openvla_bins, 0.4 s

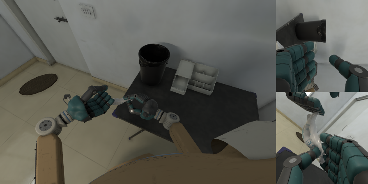R -48 43 733, -85 -43 31, 39 -90 -19, 0, tips 0 -16 180, 43 5 184, 14 5 185, -14 5 184, -43 5 184. L -173 7 619, 72 -53 46, 5 -62 -79, 39, tips 0 34 180, 43 -31 183, 14 -31 183, -14 -31 183, -43 -31 183. Camera 1488, 0 -59 -81

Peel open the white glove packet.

141 122 128 131 128 126 1 128 128 128 128 128 128 128 128 128 128 128 128 128 128 128 114 139 126 129 140 142 68 128 128 128 128 128 128 128 128 128 128 128 128 128 128 128
